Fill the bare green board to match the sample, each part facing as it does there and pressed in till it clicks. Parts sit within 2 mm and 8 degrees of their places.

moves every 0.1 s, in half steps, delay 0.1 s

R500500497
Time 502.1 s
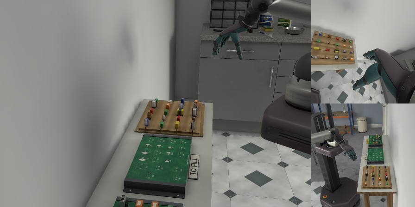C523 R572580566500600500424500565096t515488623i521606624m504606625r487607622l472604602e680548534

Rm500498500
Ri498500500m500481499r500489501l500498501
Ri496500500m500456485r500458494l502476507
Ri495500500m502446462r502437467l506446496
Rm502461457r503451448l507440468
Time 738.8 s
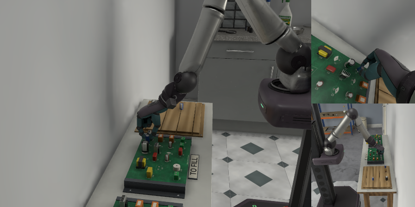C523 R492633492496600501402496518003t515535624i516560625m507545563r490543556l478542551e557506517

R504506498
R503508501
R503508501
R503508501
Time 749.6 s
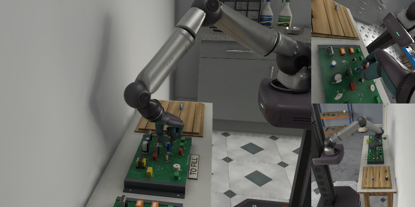C523 R510632478504600502582496557003t517534624i516559625m507545563r490543556l478542551e539530507

Rt501515495
hold
hold
hold
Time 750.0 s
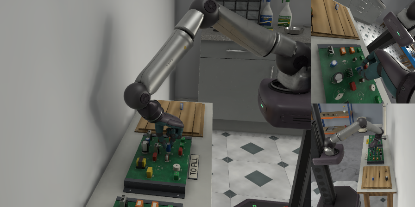C523 R509633479504600502582496557003t516534624i516559625m507545563r490543556l478542551e538532509

hold
hold
R503498503
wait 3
R503502501498498501500t500515495
R503504501499496503500
R503506501
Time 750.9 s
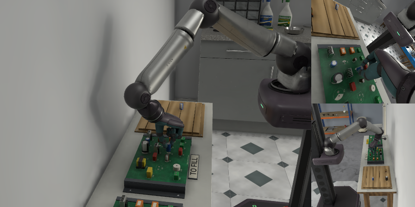C523 R510633479504600501582496557003t516534624i516559625m507545563r490543556l478542551e538531509

R503506501
R501508502
R501508502
R501506502
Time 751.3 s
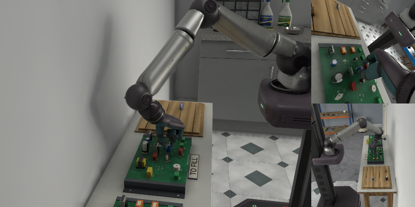C523 R510634479503600501581497558003t516534624i516559625m507545563r490543556l478542551e538532509

R503504501
hold
hold
Rt502523491i505477490
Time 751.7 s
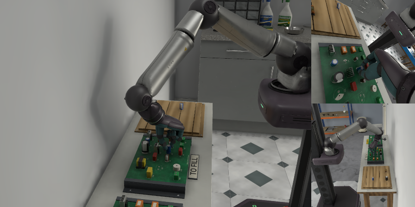C523 R510635479503600501581497558003t516534624i516559625m507545563r490543556l478542551e538532509

R503504501t503529487i506471486
R503506501i506471485
R501510502t503529487i506470485
R501512502
